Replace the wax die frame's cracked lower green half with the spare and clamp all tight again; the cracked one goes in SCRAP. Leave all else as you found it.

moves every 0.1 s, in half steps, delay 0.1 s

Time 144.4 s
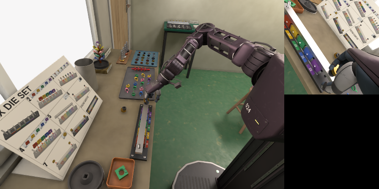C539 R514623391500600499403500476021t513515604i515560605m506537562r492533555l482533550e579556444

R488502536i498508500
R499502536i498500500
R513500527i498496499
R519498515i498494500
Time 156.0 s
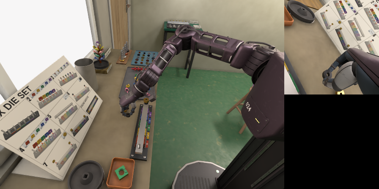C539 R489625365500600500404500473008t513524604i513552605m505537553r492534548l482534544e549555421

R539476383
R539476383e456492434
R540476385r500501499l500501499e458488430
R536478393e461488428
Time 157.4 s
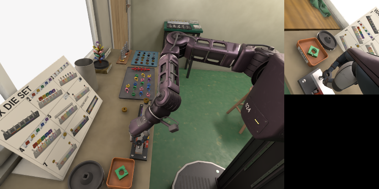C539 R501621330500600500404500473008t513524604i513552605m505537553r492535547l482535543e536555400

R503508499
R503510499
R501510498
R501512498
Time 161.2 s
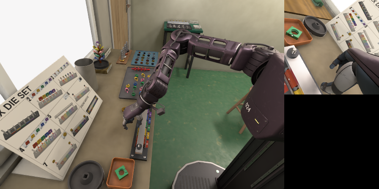C539 R492625356500600500404500473023t512514604i513564606m505536562r492534555l482533550e547556419

R462518611
R462518611
R463516605
R471516589
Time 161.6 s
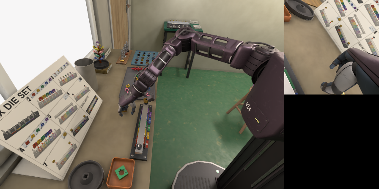C539 R484629378500600500404500473023t512514604i513564606m505536562r492534555l482533550e553557426

R481516562
R489512533
R495506513
hold
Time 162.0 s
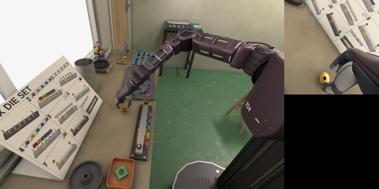C539 R480632390500600500404500473023t512514604i513564606m505536562r492534555l482533550e554558427

hold
R502498496
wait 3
R502498496
hold
hold
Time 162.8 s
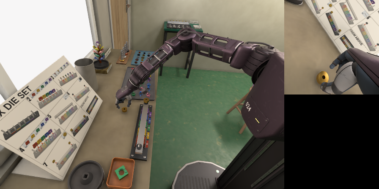C539 R480632390500600500404500473023t512514604i513564606m505536562r492534555l482533550e554558427

hold
R504520497e494502494
R506538497t500505500i500494500
R506534497
Rt500505500i500493499
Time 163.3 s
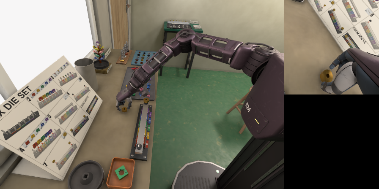C539 R481638389500600500404500473017t513518604i513560606m505536562r492534555l482533550e553560426

R503502499t500504500i500493499
Rt500504500
Rt500501500i500499500
Rt501505499i501495499r500500499l500500499
Rt501509498i502491498m500500498r500500497l500500498
Rt501511497i502489497m500500497l501500498
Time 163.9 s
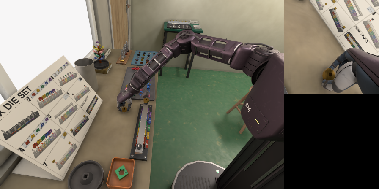C539 R481638389500600500404500473013t513521604i513556605m505536562r492534554l482533549e553560426

Ri501489497r500500498l501500498
R501496498t501512497i501488496m500500497r500500498l501500498
R501492498i501488497r500500498
R505478491500496500500m500500497r500500498l500500498
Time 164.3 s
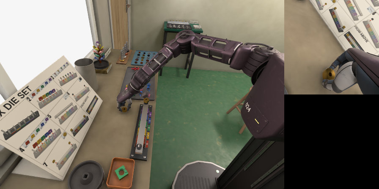C539 R481638389500600500404500473012t513521604i513555605m505536558r492534551l483533547e553560426

R509460478500492500500
R516452452500486500500m500500497r500500498l500500498
R526458421500484500500
R535466394500480500500
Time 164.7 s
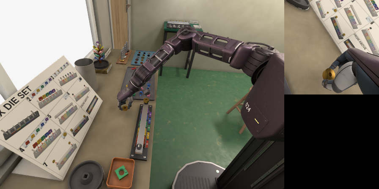C539 R483631384500600500406500467012t513521604i513555605m505536555r492534549l482533545e553557427

R538470385500480500500m500501499r500501499l500501499e477482474
R539470383500480500500
R540472381500480500500
R541470379500480500500m500501499r499501499l500501499
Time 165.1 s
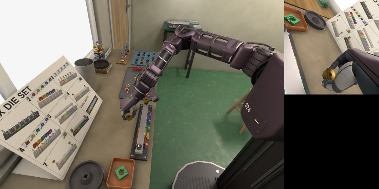C539 R491625359500600500412500453012t513521604i513555605m505537553r492534548l482534544e548553420

R542472382500480500500
R539472387500480500500e463486442
R537474391498480499500e465482438
R529484411498484499500
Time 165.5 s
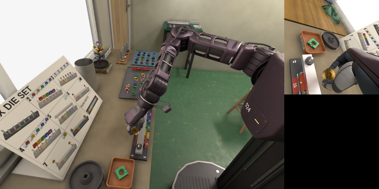C539 R498619337500600500419500442013t513521604i513555605m505538553r491535548l482535543e541551409

R522500441500488500500
R511508470500492500500
hold
R503502495
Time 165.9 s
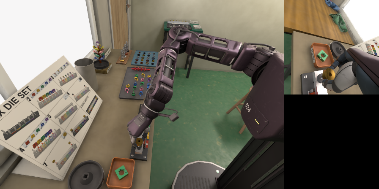C539 R501620329500600500422500437013t513521604i513555605m505538553r491535548l482535543e538552404

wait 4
R500500500
hold
hold
hold
R503500499
R503502499
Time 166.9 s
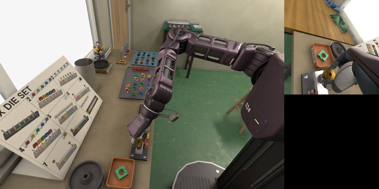C539 R501620329500600500423500437013t513521604i513555605m505538553r491535548l482535543e538552404

R503506499
R503508499
R503510499
R501510498
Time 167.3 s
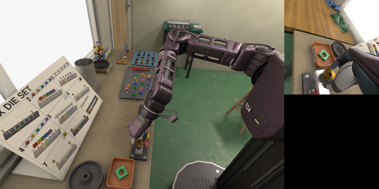C539 R501621329500600500423500437013t513521604i513555605m505538553r491535548l482535543e538553404

R501508498
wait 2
Rt500509498i501491497r500501499
Rt500503499i500497499r500501500
Rt500499500i500501500r500499500
Rt500497500i500503500r500499500
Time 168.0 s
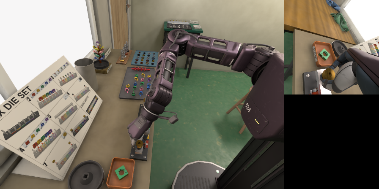C539 R501623329500600500423500437015t513519604i513557605m505538553r491535547l482535543e538554404

R501500498t500495500i500505500
Rt500493500i500508500m500499504r500500503l500500502
Rt500497500i500506500m500498506r500499503l500499503
R504500505i500503500m500499506r500499506l500499505
R510502515m500500505
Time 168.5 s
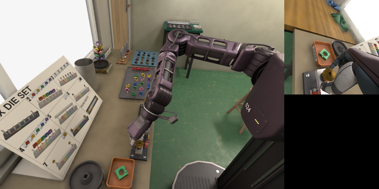C539 R501623329500600500422500437023t513514604i513564605m505537556r492534550l482534545e538554404

R511502526m500500504l501499503
R510502532502500501500r500500502l501499502
R509500530l500500501
R515500524i500496500r500500501l500500501
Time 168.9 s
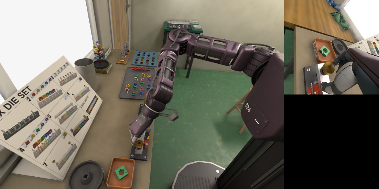C539 R503623335500600500423500437024t513515604i512568605m505536562r492534554l482533549e541554410

R522498514i501494500
R528498503i501494500
R530498491
R530500477i502495500e495500493
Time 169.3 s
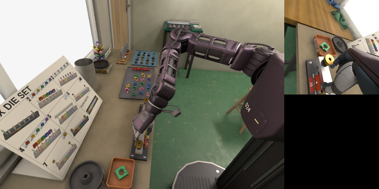C539 R506623338500600501422500437024t513515604i511566605m505536562r492534555l482533550e542555413

R528502468
R519502460
R504504463i501505500
R489504469i501507500
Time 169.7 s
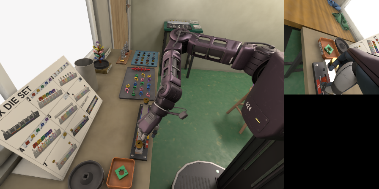C539 R510623333499600500422500437019t513515604i513557605m505536562r492534555l482533550e540555409

R481504481i500508501
R472502492i500509501
R470500505i499507501
R470500518
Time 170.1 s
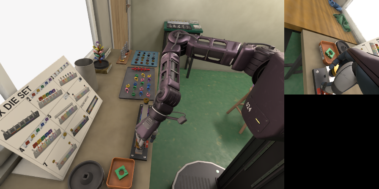C539 R507623330500600500423500436022t513515604i515563605m505536562r492534555l482533550e539555406

R477500526i497503500
R486500531
R498500529i498495499
R510500523i499493500
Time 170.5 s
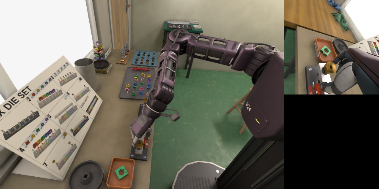C539 R503624335500600500423500437026t513515604i512571606m505536562r492534555l482533550e541555410

R519498515i500493500
R526498502i501493500e506494510
R529500493i501494500
R531500480
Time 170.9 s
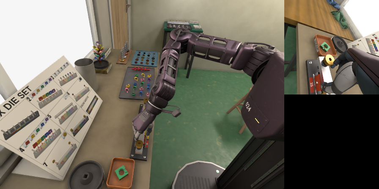C539 R506623338499600501422500437024t513515604i511566605m505536562r492534555l482533550e542554412

R528500468i502495500
R520502458i501500500
R503504461i501504500
R491504470i500507500
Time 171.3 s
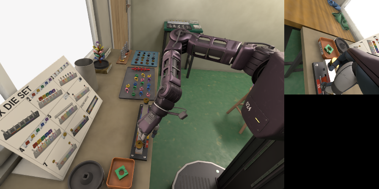C539 R510623333499600500422500437019t513515604i513557605m505536562r492534555l482533550e540556409

R480502483i500508501
R474502493i500508501
R470500505i499508501
R468500517i498508500
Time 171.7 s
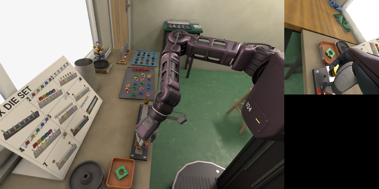C539 R508623330500600500423500436021t513515604i514560605m505536562r492534555l482533550e539556407

R472502528i498507500
R482502534i498500500
R498500530i498496500
R510498523i498494500
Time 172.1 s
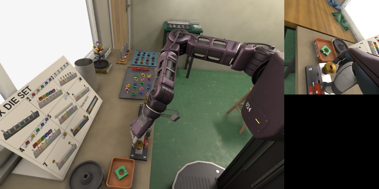C539 R503624334500600500423500437026t513515604i513571605m505536562r492534555l482533550e540555409

R520498513i499494500
R526500502i500494500e506496510
R527500492i501495500
R531500480i502494500
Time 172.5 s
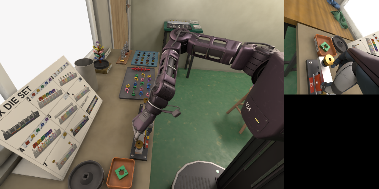C539 R505624338500600501422500437025t513515604i511568605m505536562r492534555l482533550e542555412

R531500467i502494500
R523500456
R504504459
R489504469i500506500
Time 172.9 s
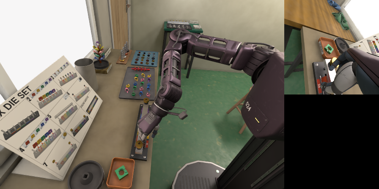C539 R511623333499600500422500437019t513515604i513557605m505536562r492534555l482533550e540556409

R480504483i500507500
R473502495i500508501
R470500505i499508501
R468500517i498508501
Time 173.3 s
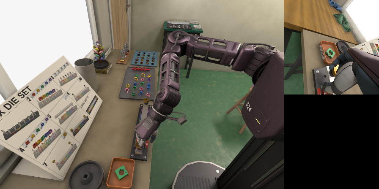C539 R507624330500600500423500436021t513515604i515561605m505536562r492534555l482533550e539556407

R472502528i498506500
R484502535i498500500
R499500531i498496499
R511498522i499494500
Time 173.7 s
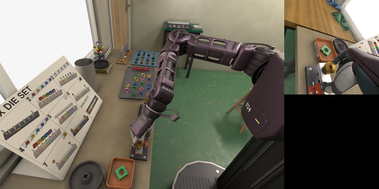C539 R503624334500600500423500437026t513515604i513571606m505536562r492534555l482533550e540555409

R519498512i500493500
R526498502i500495500e505498507
R530500491i501495500e503502504
R532500478i502494499e497504494
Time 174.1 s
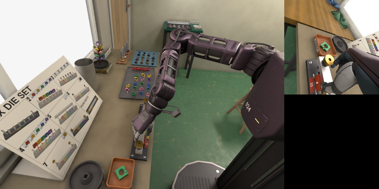C539 R505624338500600501422500437024t513515604i511568605m505536562r492534555l482533550e542555412

R528500468e491508486
R521500457i501500500e485506476
R503504461i501504501e484506474
R489504469i500507502e484500474
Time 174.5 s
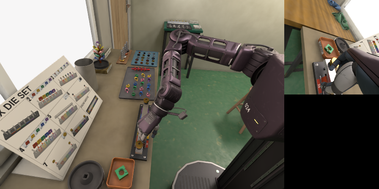C539 R511624333499600500422500437019t513515604i513557604m505536562r492534555l482533550e540556409

R478502482i500507501
R471502491i499508501
R465502497i499508500
R460498499
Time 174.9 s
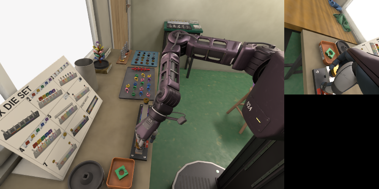C539 R507624329500600500423500436021t513515604i514562605m505536562r492534555l482533550e539556406

R464496499i498504500
Ri499500500
Ri500497500
R502498496
